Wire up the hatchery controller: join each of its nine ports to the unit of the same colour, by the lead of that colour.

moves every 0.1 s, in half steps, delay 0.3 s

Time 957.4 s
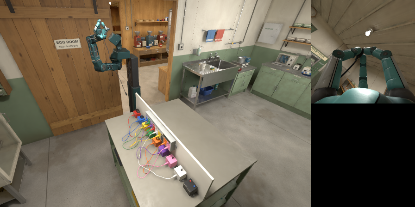C534 R394527546534429439407465489010t500486652i509505651m487507652e358627589

B574500501
B573500501
B572500501
B569500502
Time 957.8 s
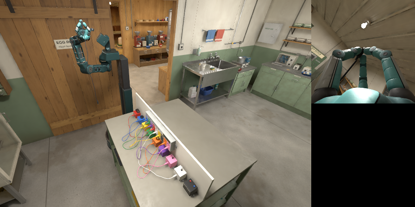C534 R367527530534429439407465489010t500486652i509505651m487507652e330627573

B565500502
B561500501
B557500501
B552500501
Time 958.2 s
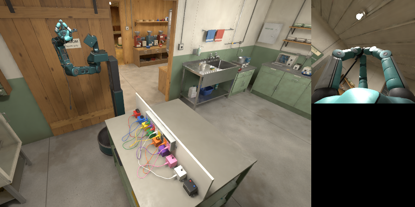C534 R344527517534429439407465489010t500486652i509505651m487507652e311627562

B547500501
B541500501
B535500501
B529500500
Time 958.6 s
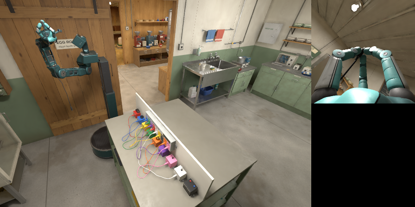C534 R321527504535429439407465488010t500486652i509505651m487507652e285627548

B522500500
B515500500
B508500500
B503500501
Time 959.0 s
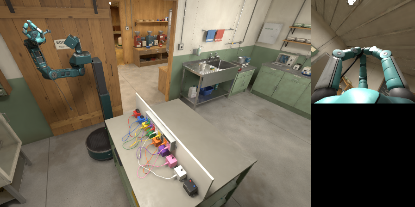C534 R308527497535429439407465488010t500486652i509505651m487507652e274627541

B503500506
B506500513
R498500499 B511500521
B514501528
